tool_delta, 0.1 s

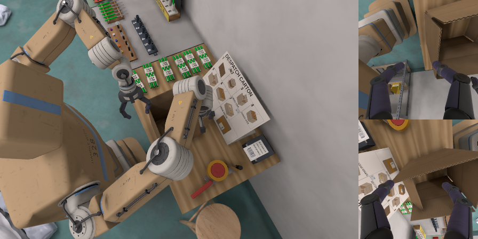R 104 798 304, 4 100 9, -99 5 -11, 104, tips 0 -60 146, 0 60 147. L -141 799 324, 11 95 -30, 95 -1 31, 60, tips 0 39 146, 0 -38 147. Base. Camera 1133, 4 94 35, 100 -4 0

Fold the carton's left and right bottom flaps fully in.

R499500500500500500501t500500500i500500500 L500500500500500500501t500500500i500500499 B496469562
